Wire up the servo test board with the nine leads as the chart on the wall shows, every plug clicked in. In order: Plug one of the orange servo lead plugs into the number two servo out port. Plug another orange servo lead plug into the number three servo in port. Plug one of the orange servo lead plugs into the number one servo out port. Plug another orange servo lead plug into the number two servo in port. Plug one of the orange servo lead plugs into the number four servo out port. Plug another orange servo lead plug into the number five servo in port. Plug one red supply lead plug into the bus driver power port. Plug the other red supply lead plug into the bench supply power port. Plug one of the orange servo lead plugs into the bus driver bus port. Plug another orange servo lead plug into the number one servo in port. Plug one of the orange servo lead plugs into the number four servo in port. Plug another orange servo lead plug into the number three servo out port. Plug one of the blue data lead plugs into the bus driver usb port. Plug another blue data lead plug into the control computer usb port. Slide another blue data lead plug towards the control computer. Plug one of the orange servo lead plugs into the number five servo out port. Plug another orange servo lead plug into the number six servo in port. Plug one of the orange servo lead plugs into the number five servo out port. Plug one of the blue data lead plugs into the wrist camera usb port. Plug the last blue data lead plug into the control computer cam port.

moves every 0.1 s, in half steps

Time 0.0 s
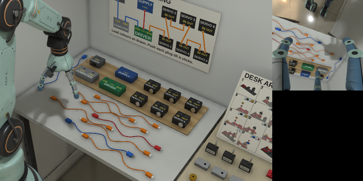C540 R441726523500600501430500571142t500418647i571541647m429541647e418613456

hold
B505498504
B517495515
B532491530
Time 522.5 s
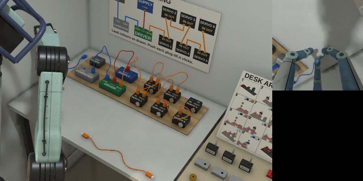C540 R422769581509600497406510532028t500478647i518511646m481511647e437685502

R504496500500538500500
R503496502500536500500
R501496503500538500500
R502496501500538500500
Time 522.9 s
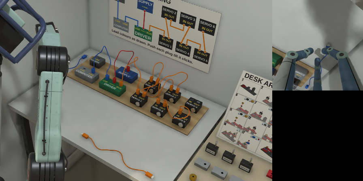C540 R422768581508600495419509558028t500478647i518511646m481511647e438685503

R502498501500538500500
R501498503500536500500
R501496503500536500500
R501496503500538500500
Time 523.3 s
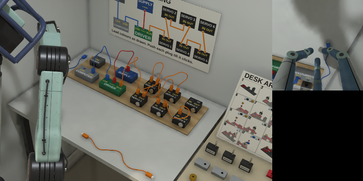C540 R422768581506600493438509578028t500478647i518511646m481511647e438686504

R498498503498538499500
R498498503498536499500
R500498504497536498500
R500498504490536496500
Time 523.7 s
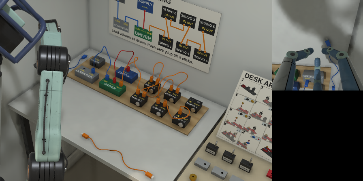C540 R422767582504599490462511592028t500478647i518511646m481511647e437687506

R499500506487534494500
R499500506484534495500
R497500505483534497500
R497500505483534497500
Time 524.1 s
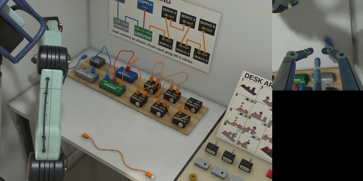C540 R422767583503597478488523597028t500478647i518511646m481511647e436692513

R497500505484534500500
R499500506483532501500
R499502506483532501500
R499502506483534501500
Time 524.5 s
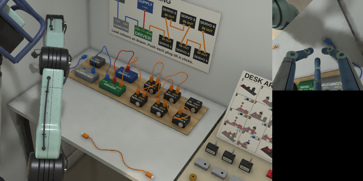C540 R421767584496594466512535593028t500478647i518511646m481511647e436699520

R499502506485534502500
R500502504485534505500
R498502503484534507500
R500502504484534507500
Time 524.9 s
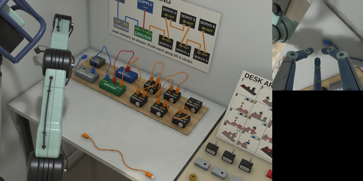C540 R420767584483589458534546582028t500478647i518511646m481511647e437704525

R499504506484534507500
R500502504486534508500
R498504503485532509500
R500504504482528515500
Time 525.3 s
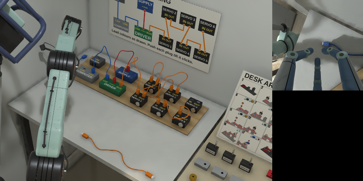C540 R420767585467582454549557566028t500478647i518511646m481511647e441708528

R499508506480522518500
R499512506476516520500
R498516503475514522500
R498524503480512521500
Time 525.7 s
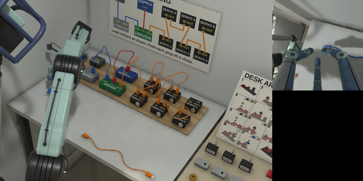C540 R419769586449568447548574548028t500478647i518511646m481511647e445717534

R501528503486512515500
R500518500
R500508500498502503500
hold
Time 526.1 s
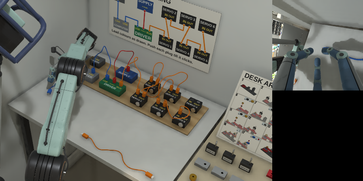C540 R418772587441560446544580541028t500478647i518511646m481511647e447720536

hold
R497500501509490494500t500499500i502501500m499501500
R493502500518480490500
R490502501521476489500
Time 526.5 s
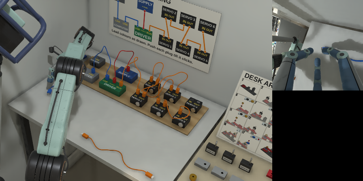C540 R418773587448566446544575549029t500478647i520511646m480511647e445719535

R490502501522474487500
R493502500522474487500
R491502499522476490500
R491502499522476490500
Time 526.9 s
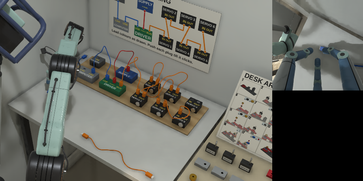C540 R416774587464578449539562568030t500477647i520512647m480511647e440715533

R491502499522474487500
R490502501522474487500
R490502501522476487500
R493504500522476487500
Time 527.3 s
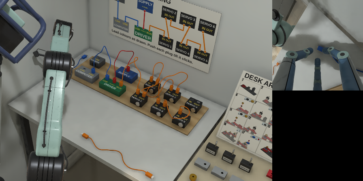C540 R415775587480588457529547583030t500477647i520512647m480511647e436708529

R491502499523476489500
R491502499522474490500
R494502499520476491500
R496502500511486493500
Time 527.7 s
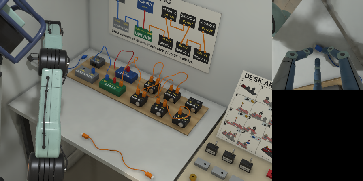C540 R414776587494595469516531594030t500477647i520512647m480511647e433702523

R498500499505496496500
hold
hold
R499512495
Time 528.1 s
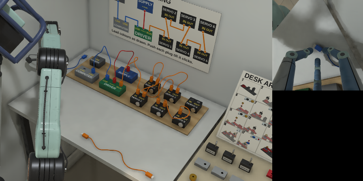C540 R414776587496596471515529595030t500477647i520512647m480511647e433701522

R500524488
R499530486500502500500
R499528486
R499524490
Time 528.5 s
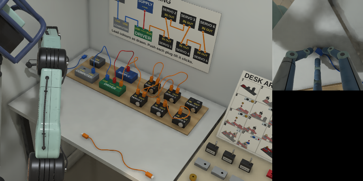C540 R413782585496596471515529594030t500477647i520512647m480511647e433700521

R499522497
R500516500
R500508500
hold
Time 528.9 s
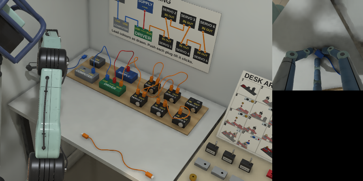C540 R413784584496596472516529595029t500477647i520511646m480510646e433700521

Ri500501501
R500506500m500502500
hold
Ri492496501m508497501
R501506498i489495498m511495498
Ri491496498
Ri497500500m502500500
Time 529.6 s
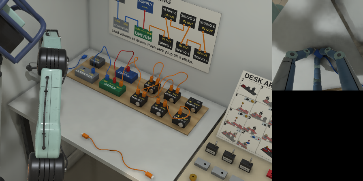C540 R413785584496596472515529595020t500477647i514506646m486506646e433700521

Ri498502501m501502501
Ri499503501m500503501
Ri500503502m500502501
Ri501503502m499502501
Ri502503502
Ri503503502m498502501
Ri504503502m498502501
Ri505503502m497502501
Ri506503503m496502502
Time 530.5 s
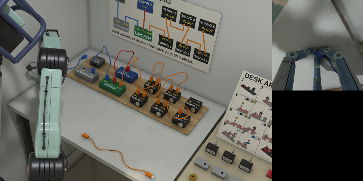C540 R414784584496596472515529595021t500477647i514506647m484507647e433700521

R498504496
R489496487
R482486472
R474474458497500501500i502501501
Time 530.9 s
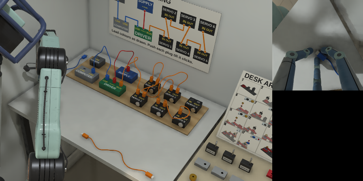C540 R411782580496596471515529594027t500477647i519509649m481509649e433698519

R467464450m501500500
R461466441493500500500m501500500
R461476437489500503500i499499500
R463488433489500503500
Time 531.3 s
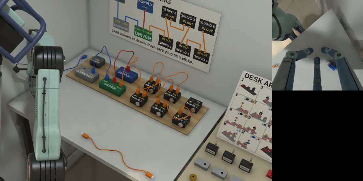C540 R403776567495594466515534593026t500477647i518508649m482509649e432691511

R467494431489500503500
R468498429489500503500
R471500428490500501500m499500500
R477500427490500501500
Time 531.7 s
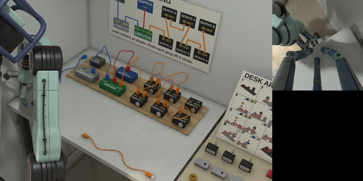C540 R396776551494591460515540590026t500477647i518508649m482509649e432686505

R485498425492500502500
R496498425495500501500
R512498427
R534498436
